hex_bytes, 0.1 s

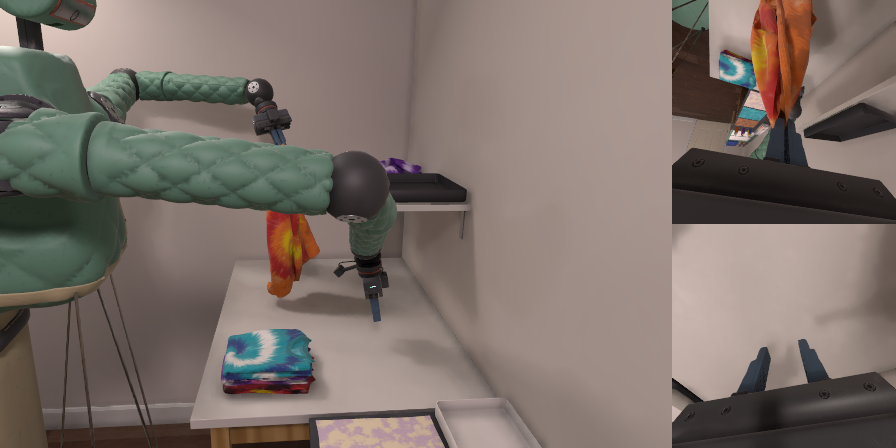R 122 600 1217, 17 98 4, -2 -3 100, 40. L -158 180 1463, 40 77 -51, 89 -19 42, 3. Base. Camera 1472, 1 27 96, 100 -2 0

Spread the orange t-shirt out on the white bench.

800800800800800800A1F74F7EC76582B7BD848FEF800800800
